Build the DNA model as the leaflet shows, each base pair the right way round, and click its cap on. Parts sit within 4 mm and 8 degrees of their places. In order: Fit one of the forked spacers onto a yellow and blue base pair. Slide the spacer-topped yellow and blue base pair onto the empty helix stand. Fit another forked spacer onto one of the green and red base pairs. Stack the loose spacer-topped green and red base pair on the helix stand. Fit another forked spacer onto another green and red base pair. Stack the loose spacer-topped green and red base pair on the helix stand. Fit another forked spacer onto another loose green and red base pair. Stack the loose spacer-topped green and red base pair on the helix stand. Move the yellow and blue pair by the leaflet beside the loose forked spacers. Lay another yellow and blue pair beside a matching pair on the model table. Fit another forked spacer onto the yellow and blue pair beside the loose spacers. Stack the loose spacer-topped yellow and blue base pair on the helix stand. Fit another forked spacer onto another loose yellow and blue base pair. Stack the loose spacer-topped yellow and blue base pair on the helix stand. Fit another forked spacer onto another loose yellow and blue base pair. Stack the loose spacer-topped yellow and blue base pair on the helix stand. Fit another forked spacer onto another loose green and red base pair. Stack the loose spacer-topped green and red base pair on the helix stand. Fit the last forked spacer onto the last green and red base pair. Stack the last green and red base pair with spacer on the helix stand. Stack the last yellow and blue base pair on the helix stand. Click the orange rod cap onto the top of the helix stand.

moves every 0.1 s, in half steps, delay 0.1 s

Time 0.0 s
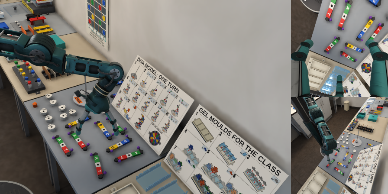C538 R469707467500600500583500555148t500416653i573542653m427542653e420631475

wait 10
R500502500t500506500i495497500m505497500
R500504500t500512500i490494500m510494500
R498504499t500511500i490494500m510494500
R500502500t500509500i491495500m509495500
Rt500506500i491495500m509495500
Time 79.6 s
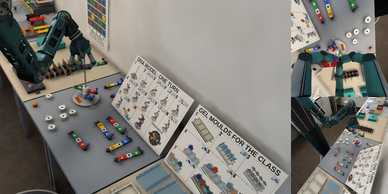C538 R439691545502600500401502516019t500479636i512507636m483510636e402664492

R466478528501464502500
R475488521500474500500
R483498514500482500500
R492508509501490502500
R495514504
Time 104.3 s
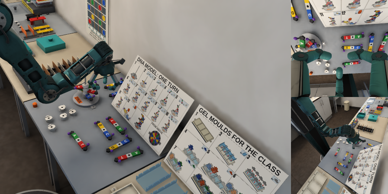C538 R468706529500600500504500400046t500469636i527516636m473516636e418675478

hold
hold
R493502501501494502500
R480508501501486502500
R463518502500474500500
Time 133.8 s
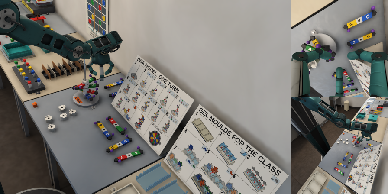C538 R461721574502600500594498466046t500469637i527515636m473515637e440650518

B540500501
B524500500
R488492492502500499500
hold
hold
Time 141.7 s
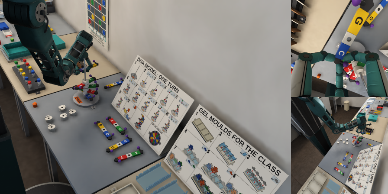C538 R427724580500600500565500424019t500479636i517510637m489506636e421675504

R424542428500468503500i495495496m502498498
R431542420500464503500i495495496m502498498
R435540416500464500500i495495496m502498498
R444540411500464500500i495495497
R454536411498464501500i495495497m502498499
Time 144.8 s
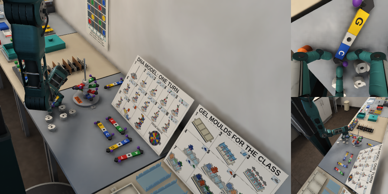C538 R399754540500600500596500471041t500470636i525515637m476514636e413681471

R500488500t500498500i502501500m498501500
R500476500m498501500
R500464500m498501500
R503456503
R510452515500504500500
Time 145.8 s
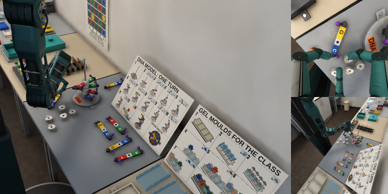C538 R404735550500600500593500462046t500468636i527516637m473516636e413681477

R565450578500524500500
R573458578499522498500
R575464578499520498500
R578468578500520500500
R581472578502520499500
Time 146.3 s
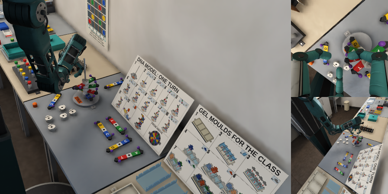C538 R421723570500600499584500445046t500468636i527516637m473516636e419677498

R581474576502518499500
R583472574502518499500
R586470569502518499500
R591468559500518500500
R598468549500518500500
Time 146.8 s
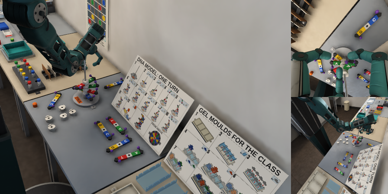C538 R442716589500600500573500432046t500468636i527516637m473516636e431668517

R603464536502520499500
R604464528502520499500
R596466519502518499500
R584470513502514499500
R560478510502510499500
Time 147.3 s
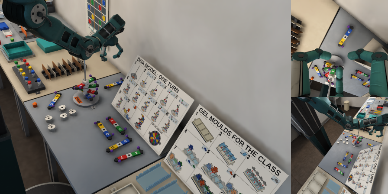C538 R468707599499600500560500420046t500468636i527516637m473516636e445654528

R538484508499506498500
R515492503
hold
hold
hold
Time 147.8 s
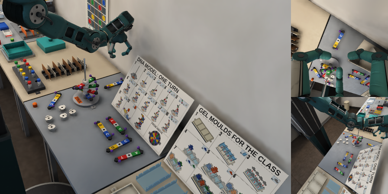C538 R477703600500600499556500417046t500468636i527516637m473516636e451647531

R500504500
R500512500e499514498
R500524500e499528498
R500538500e499542498
R500548500e499546498
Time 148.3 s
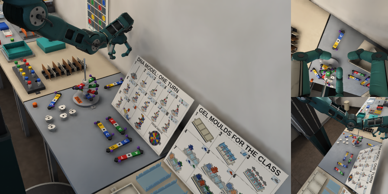C538 R477706600500600499556500417046t500468636i527516637m473516636e451650531

R500556500e499548498
R500554500e499546498
R501550502e499546498
R500546500e499546498
R500544500e499546498
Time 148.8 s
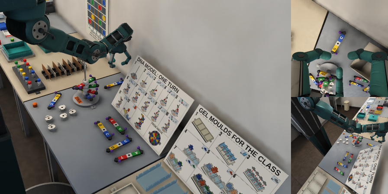C538 R477720600500600499556500417046t500468636i527516637m473516636e451662531

R500546500e499546498
R500546500e499548498
R500546500e500548497
R500546500e500548497
R500546500e500548497
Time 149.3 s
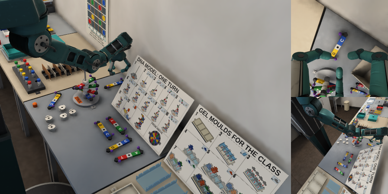C538 R477732600500600499556500417046t500468636i527516637m473516636e451674531

R500546500e500548497
R500542500e500548497
R500530500e499544498
R500516500e499526498
hold
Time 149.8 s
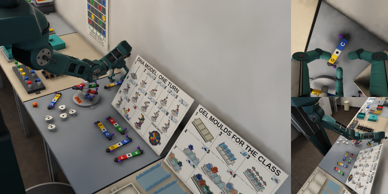C538 R477742600500600499556500417046t500468636i527516637m473516636e451686531

hold
R500502500
hold
hold
R500508500
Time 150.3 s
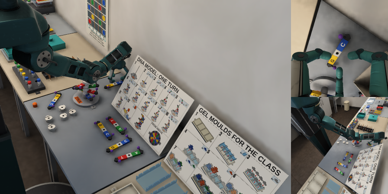C538 R477743600500600499556499417046t500468636i527516637m473516636e451687531

R502516499503502500500
hold
R502506499500500500500
hold
R498500501
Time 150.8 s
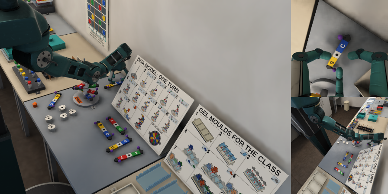C538 R477745600500600500556500417046t500468636i527516637m473516636e451688531

hold
hold
hold
R500512500
R500526500
R500536500
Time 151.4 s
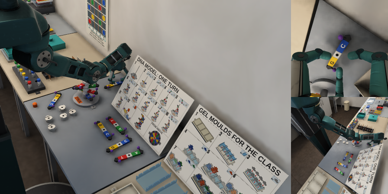C538 R477746600500600500556500417046t500468636i527516637m473516636e451688531

R500536500t500502500i497498500m502499500
R500528500t500504500i495497500m504497500
R500520500
Rt500505500i495497500m504497500
R500504500t500504500i495497500m504497500
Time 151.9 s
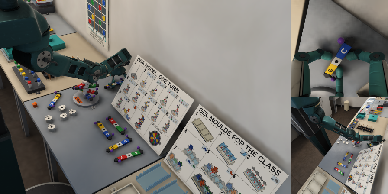C538 R477754600500600500556500417039t500472636i523514637m476514636e451687531

Rt500504500m504498500
Rt500503500i495497500m504497500
Rt500503500i496497500m504498500
Rt500498500i500500499m504497500
Ri501501500m505497500
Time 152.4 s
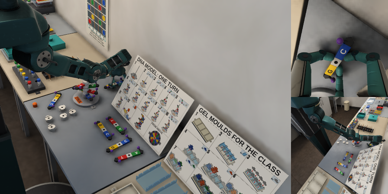C538 R477754601500600500556500417027t500476637i517510637m482511637e451687532

hold
Rt500502499i499499499m501499499
Rt500505499i496498498m502499498
Rt500507497i493496496m504497496
Ri493496496m506497496
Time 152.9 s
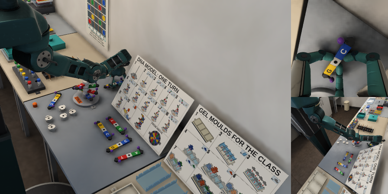C538 R477754600500600500556500417024t500476636i517510636m485509636e451687532

hold
hold
Ri496498498
R500498500
R500492500
R500486500
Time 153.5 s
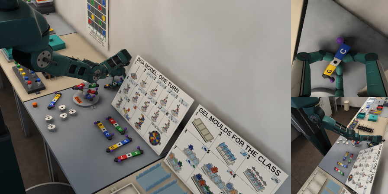C538 R477754600500600500556500417022t500476636i515509635m486508636e451687531

R500482500
R500482500
hold
R500496500
Rm504496497
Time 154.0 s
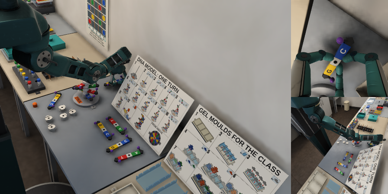C538 R477750600500600500556500417022t500476636i515509635m486508636e451687531

Rm504496497
R500498500m504496497
R500490500m504496497
R499478498m504496497
R499462493t500506497m503496497
R500450484500502500500m503496497
R500446466m503496497
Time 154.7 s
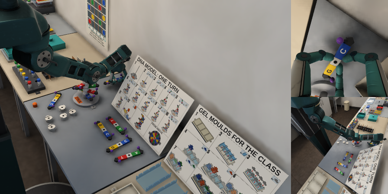C538 R477746600500600500556500417022t500476636i515509635m486508636e450688530

R496448446500504500500m503496497
R489440428500508500500m503495497
R480434417498512501500m503495497
R469436413498518501500m503495497
R462448414498522501500m503495497
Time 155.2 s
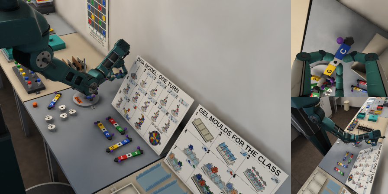C538 R475731586500600501551501414022t500476636i515509635m486508636e448698521

R462468417498528501500m503495497
R467486420498534501500m503495497
R480508420498538501500i497497498m503495497
R495522413498540501500m503495497
R509534404498542501500i497497498m503495497
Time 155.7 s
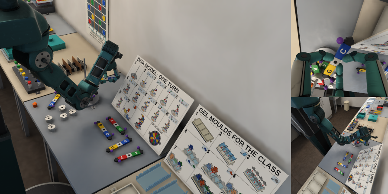C538 R467724564500600501527501404022t500476636i515509635m486508636e440709508

R515540396498544501500i497497498m503495497
R516540391497546500500i497497498m503495497
R514538389497544500500i497497498m503495497
R513534388497544500500i497497498m503495497
R511532389500544500500i497498498m503495497
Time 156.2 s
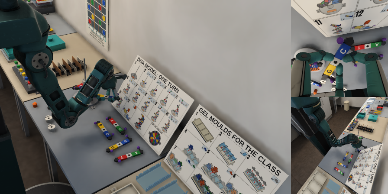C538 R470733537500600501488500401022t500476636i515509635m486508636e429718488

R511530392500540500500i497498498m503495497
R511530397499538498500m503495497
R509526414497532500500i498498498m503495497
R506520432497526500500i498498498m503495497
R506514454497518500500i498498498m503495497
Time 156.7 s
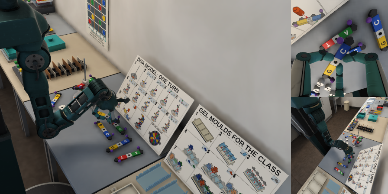C538 R473741510500600501454501411022t500476636i515509635m486508636e414721475

R504510471499510498500i498498498m503495497
R503504487499504498500i498498498m503495497
Ri498498498m503495497
Ri498497498m503495497
R500500500i498497498m503495497
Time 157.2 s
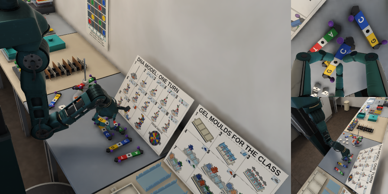C538 R474743503500600500446500416022t500476636i515509635m486508636e410721474

Ri498497498m503495497 B499500500
Ri498497498m503495497 B491500500
Ri498497498m503495497 B476500500
Ri498497498m503495497 B460500501
Ri498497498m503495497 B451500501
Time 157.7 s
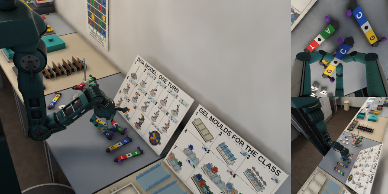C538 R470744501500600500446499416022t500476636i515509635m486508636e407721472

Ri498497498m503495497 B451500501
Ri498497498m503495497 B459500500
Ri498497498m503495497 B474500500
Ri498497498m503495497
Ri498497498m503495497
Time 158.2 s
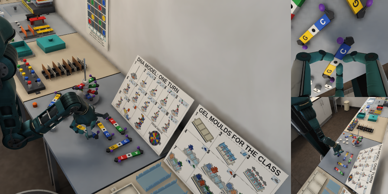C538 R452743489501600500446501416022t500476636i515509635m486508636e389721460

Ri498497498m503495497
Ri498497498m503495497
Ri498497498m503495497
Ri498497498m503495497
Ri498497498m503495497
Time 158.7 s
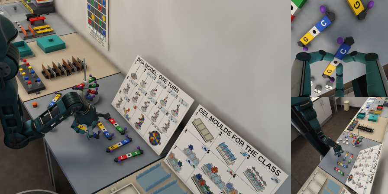C538 R453743489500600500446500416022t500476636i515509635m486508636e389721460

Ri498497498m503495497
Ri498497498m503495497
Ri499497498m503495497
Ri499497498m503495497
R500506500i499497498m503495497
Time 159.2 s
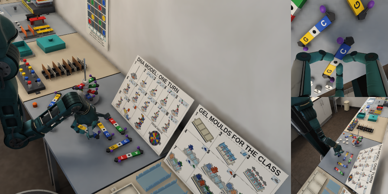C538 R453743489500600500446500416022t500476636i515509635m486508636e389721460

R503516500i498497499m503495498
R502530499i499497499m503495498
R500540500i499497499m503495497
R497538500i499497499m503495497
R500528500i499497499m503495497
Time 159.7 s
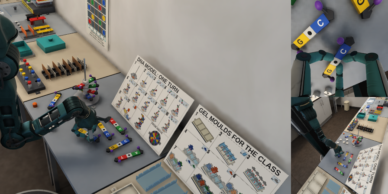C538 R453750489500600500446500416022t500476636i515509635m486508636e386720459

R500518500i499497499m503495497
R500514500i499497498m503495497
Ri499497498m503495497
Ri499497499m503495497
Ri499497499m503495497
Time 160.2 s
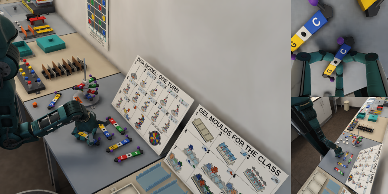C538 R453754489500600500446500416022t500476636i515509635m486508636e384720458

Ri499497499m503495497
Rt500505497i499497498m502496497
Rt500502499i500499499m501498499
Rt500499500i501500500m499500500
Rt500499500i501501500m499501500
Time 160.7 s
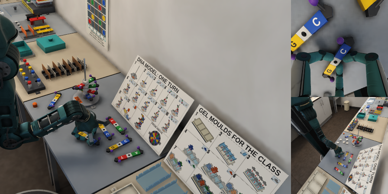C538 R453754489500600500446500416023t500475636i515509635m486508636e384720458

Rt500498500i502501500m498501500
Rt500498500i503502500m498501500
Rt500497500i503502500m497502500
Ri503502500m497502500
Rt500501500i503502501m495503500
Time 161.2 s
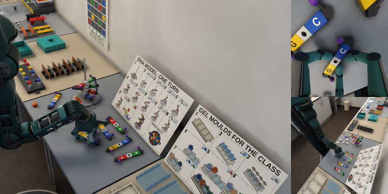C538 R453754489500600500446500416030t500472636i519511635m483510636e384720458

Rt500503500
Ri502501501
hold
hold
R500492500t500496500i505503500m496503500
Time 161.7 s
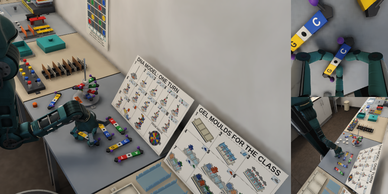C538 R453754489500600500446500416034t500474636i521512636m478513636e384720458

R500480500t500494500i506503500m495503500
R500470500t500495500
R500464500
R500466500
R500474500
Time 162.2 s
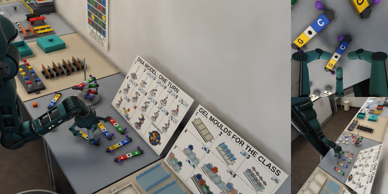C538 R453747489500600500446500416046t500468636i527516636m473515636e386720459

R500486500
hold
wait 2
R500498500
R500490500e500490500
R500478500e500478500
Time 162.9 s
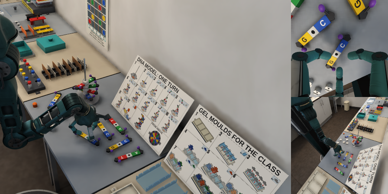C538 R453745489500600500446500416046t500468636i527516636m473515636e388721459

R500466500e500464500
R500458500e501458502
R500448500e506456501
R500446500e507458502
R500454500e503458500
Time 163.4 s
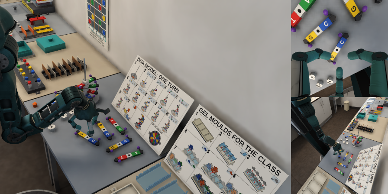C538 R453735489500600500446500416046t500468636i527516636m473515636e389712460

R500460500e500458500
R500460500e500458500
R500460500e500458500
R500458500e500458500
R500460500e500458500
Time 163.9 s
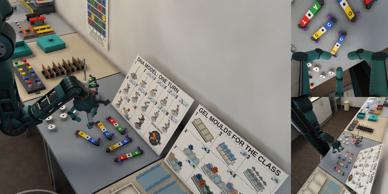C538 R453724489500600500446500416046t500468636i527516636m473515636e389701460

R500458500e500458500
R500460500e500458500
R500458500e500458500
R500458500e500458500
R500456500e500458500
